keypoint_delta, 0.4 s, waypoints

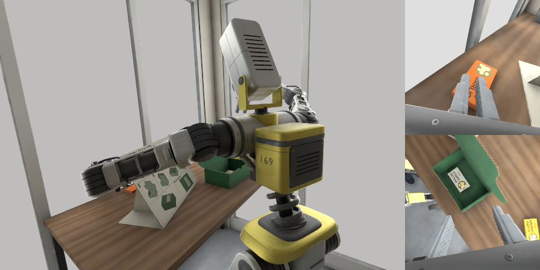R 223 67 1146, -33 93 -17, -47 0 88, 60. L -411 376 930, 15 41 90, 99 0 -16, 11. Base. Camera 438, -1 17 99, 100 7 0

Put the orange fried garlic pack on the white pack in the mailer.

R501500500500500500500500500 L501503500499500499499500499 B500500500
